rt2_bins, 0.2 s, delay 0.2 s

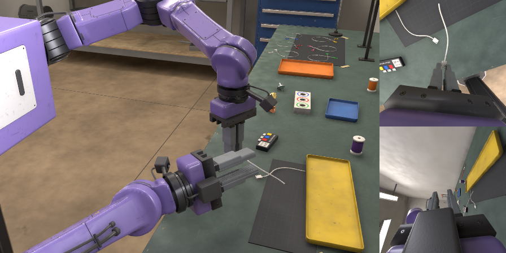R 634 28 991, 71 69 13, 24 -6 -97, 23. L 572 195 916, 5 -1 -100, -56 -83 -2, 11. Camera 731 -574 1381, -29 84 -47, 95 32 0

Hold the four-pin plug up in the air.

0 138 138 130 128 128 128 192 155 109 145 128 116 116 255
